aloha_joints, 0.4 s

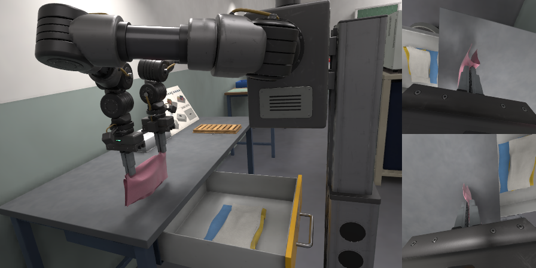R joints 99 -5 -110 86 -70 11 93, 495 22 981, 0 0 -100, -100 3 0, 5. L joints 102 28 -115 108 -69 4 77, 499 208 979, 0 0 -100, 100 -3 0, 3. Torso joints 804. Base. Camera -13 806 1288, 39 -88 -28, -92 -37 -10
[1.772, 0.488, -2.000, 1.879, -1.197, 0.070, 1.337, 0.02, 1.728, -0.088, -1.913, 1.498, -1.225, 0.185, 1.616, 0.04, 0.804, 0.000, 0.000, 0.000]

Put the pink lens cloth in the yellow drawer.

[1.773, 0.447, -1.982, 2.019, -1.198, 0.028, 1.509, 0.05, 1.767, -0.017, -1.938, 1.734, -1.173, 0.140, 1.768, 0.06, 0.804, 0.000, 0.000, 0.000]
